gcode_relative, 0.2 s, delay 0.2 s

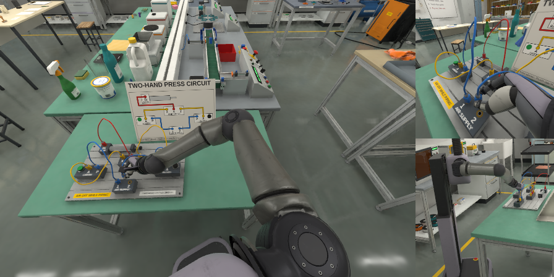R 508 144 92, -6 74 -67, 99 -4 -13, 3, tips 10 26 105, 17 46 106, 5 38 53, -8 37 46. Base. Camera 119 -34 669, 55 -27 -79, -44 -90 0

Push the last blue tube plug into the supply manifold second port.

G91 G1 X-6.1 Y-1.9 Z-4.7 A0.2 B0.9 C0.0 S0.0
